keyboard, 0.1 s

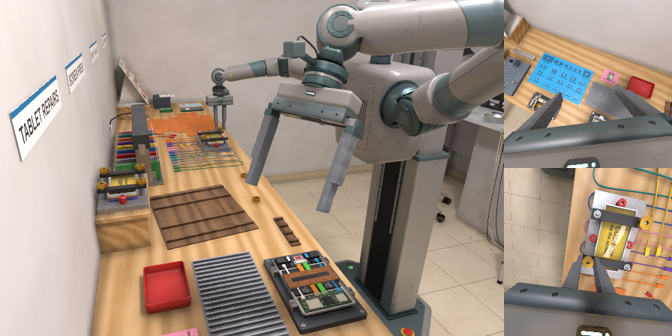R -158 543 1830, 0 100 0, -94 0 -33, 27. L 56 257 526, -32 88 -36, -75 0 66, 128. Base. Camera 1361, 0 39 92, 100 -1 0

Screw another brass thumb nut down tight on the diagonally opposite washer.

R> e12 x8
